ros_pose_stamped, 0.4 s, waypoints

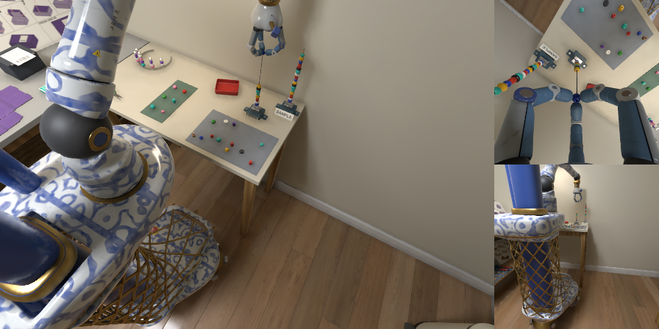R 593 -140 1044, 1 0 -100, -17 99 0, 13, tips 0 -15 132, 13 7 131, -13 7 131. Base. Camera -61 -405 1479, 50 21 -84, 47 -88 6
pose: {position: {x: 0.5929, y: -0.1398, z: 1.0443}, orientation: {x: -0.086, y: 0.996, z: -0.002, w: 0.002}}
gripper: {position: 0.0131}
thumb: {thumb_x: 0.0000, thumb_y: -0.0149, thumb_z: 0.1318}
index: {index_x: 0.0125, index_y: 0.0072, index_z: 0.1312}
middle: {middle_x: -0.0125, middle_y: 0.0067, middle_z: 0.1312}
base: {forward: 0.0000, left: 0.0000, turn_left: 0.000}

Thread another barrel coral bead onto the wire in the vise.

pose: {position: {x: 0.5929, y: -0.1398, z: 1.0643}, orientation: {x: -0.082, y: 0.997, z: -0.004, w: 0.002}}
gripper: {position: 0.0195}
thumb: {thumb_x: 0.0000, thumb_y: -0.0174, thumb_z: 0.1318}
index: {index_x: 0.0153, index_y: 0.0086, index_z: 0.1324}
middle: {middle_x: -0.0161, middle_y: 0.0087, middle_z: 0.1324}
base: {forward: -0.0001, left: 0.0000, turn_left: 0.000}
